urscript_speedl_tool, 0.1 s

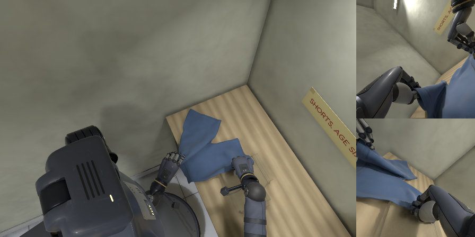R 160 1054 289, -3 98 20, -13 -20 97, 0, tips 14 41 125, 22 50 126, 2 48 126, -13 47 121, -28 49 109. L -76 1025 333, 38 53 76, -38 83 -40, 0, tips 15 -39 125, 21 -52 126, 2 -47 125, -12 -47 122, -27 -49 110. Base. Camera 1916, -8 89 46, 100 9 0

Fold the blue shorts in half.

speedl(in_tool([0.000, 0.000, 0.000, 0.00, 0.00, 0.00]), a=5) # right
rq_move(255) # right
set_thumb([0.000, 0.000, 0.000]) # right
set_index([0.000, 0.000, 0.000]) # right
set_middle([0.000, 0.000, 0.000]) # right
set_ring([0.000, 0.000, 0.000]) # right
set_little([0.000, 0.000, 0.000]) # right
speedl(in_tool([0.056, 0.034, -0.016, 0.06, -0.02, 0.60]), a=5) # left
rq_move(255) # left
set_thumb([0.000, 0.000, 0.000]) # left
set_index([0.000, 0.000, 0.000]) # left
set_middle([0.000, 0.000, 0.000]) # left
set_ring([0.000, 0.000, 0.000]) # left
set_little([0.000, 0.000, 0.000]) # left
set_base([0.000, 0.000, 0.00])
